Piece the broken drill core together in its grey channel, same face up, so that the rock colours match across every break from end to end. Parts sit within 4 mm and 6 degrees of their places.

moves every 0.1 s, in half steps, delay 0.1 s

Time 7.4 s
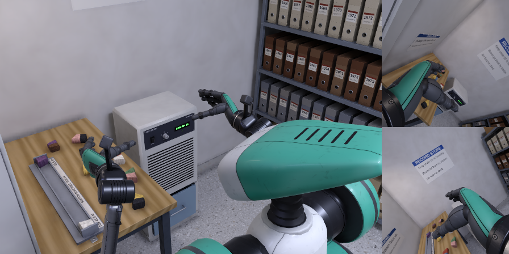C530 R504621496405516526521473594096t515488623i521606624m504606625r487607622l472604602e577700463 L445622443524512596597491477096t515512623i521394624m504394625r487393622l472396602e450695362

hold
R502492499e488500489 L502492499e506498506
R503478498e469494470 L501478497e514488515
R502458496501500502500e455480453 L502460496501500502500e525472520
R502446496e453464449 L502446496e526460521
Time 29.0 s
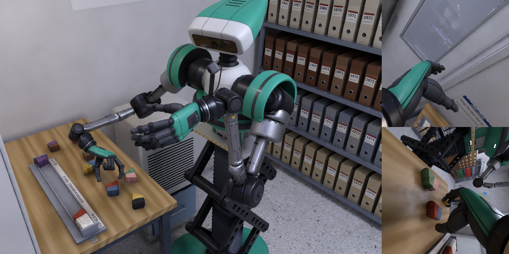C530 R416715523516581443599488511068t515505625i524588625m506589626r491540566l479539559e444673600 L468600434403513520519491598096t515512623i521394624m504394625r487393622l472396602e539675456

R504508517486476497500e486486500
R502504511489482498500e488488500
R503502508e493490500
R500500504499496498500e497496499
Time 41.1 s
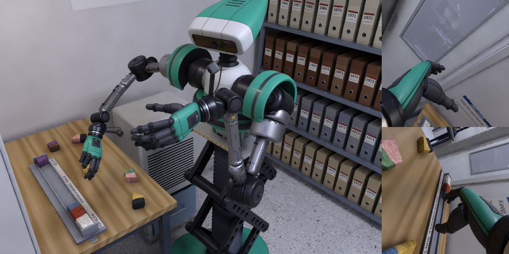C530 R392709527452582469545492411068t515505625i524588626m507588625r491540566l479539559e442642632 L468600434403513520519491598096t515512623i521394624m504394625r487393622l472396602e539675456

R497506550499458498500
R497510554499460498500
R500514569500466500500
R499518587499474498500
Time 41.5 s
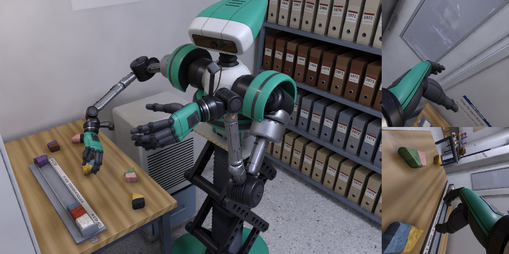C530 R392711538463582456567491427068t515505625i524588626m507588625r491540566l479539559e443642633 L468600434403513520519491598096t515512623i521394624m504394625r487393622l472396602e539675456

R499522594500486500500
R500520588
R501518571e505462516
R499512550500500500500e507482510
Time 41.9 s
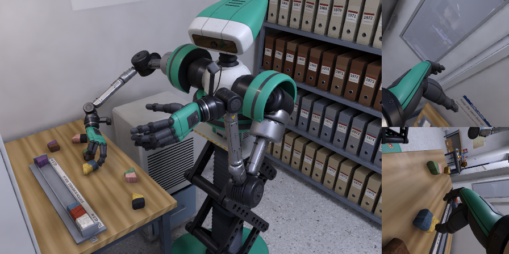C530 R393715555467582453574491433068t515505625i524588626m507588625r491540566l479539559e444633637 L468600434403513520519491598096t515512623i521394624m504394625r487393622l472396602e539675456

R501508531e503496505
hold
hold
hold
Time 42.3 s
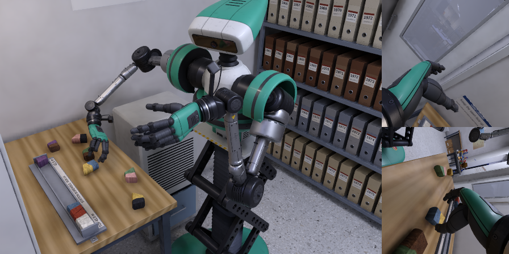C530 R393716561467582453574491433068t515505625i524588626m507588625r491540566l479539559e445632637 L468600434403513520519491598096t515512623i521394624m504394625r487393622l472396602e539675456

hold
R491508497503502501500
R480514494t500502500i500498500m500498500
R474522489501502502500t500503500i499499500
